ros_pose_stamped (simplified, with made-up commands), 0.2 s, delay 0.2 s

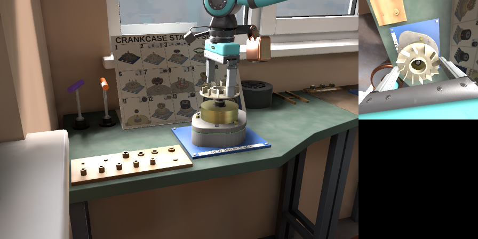R 628 -180 154, 0 0 -100, 49 -87 0, 103. Base. Camera 611 691 396, 14 -92 -36, -99 -14 -1
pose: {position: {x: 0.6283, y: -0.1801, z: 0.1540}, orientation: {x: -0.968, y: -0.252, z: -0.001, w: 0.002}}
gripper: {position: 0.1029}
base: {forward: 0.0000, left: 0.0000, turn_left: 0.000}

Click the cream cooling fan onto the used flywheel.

pose: {position: {x: 0.6262, y: -0.1796, z: 0.1536}, orientation: {x: -0.968, y: -0.252, z: 0.000, w: 0.001}}
gripper: {position: 0.0931}
